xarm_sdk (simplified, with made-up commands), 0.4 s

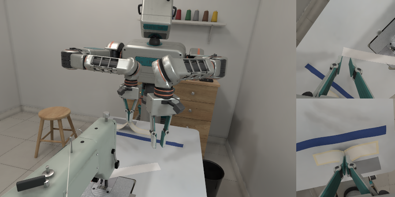R 499 -36 819, 1 0 -100, -4 -100 0, 1. L 749 149 868, 0 0 -100, 49 -87 0, 23. Camera 1326 204 1226, -93 -17 -32, -20 98 7
right.set_servo_cartesian([499.4, -35.7, 819.4, -179.8, -0.3, -2.0])
right.set_gripper_position(9)
left.set_servo_cartesian([748.6, 149.3, 867.6, 179.9, -0.1, 29.5])
left.set_gripper_position(138)

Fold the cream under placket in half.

right.set_servo_cartesian([499.4, -35.5, 911.4, -180.0, 0.0, -2.0])
right.set_gripper_position(11)
left.set_servo_cartesian([748.6, 149.1, 865.4, 180.0, 0.0, 29.5])
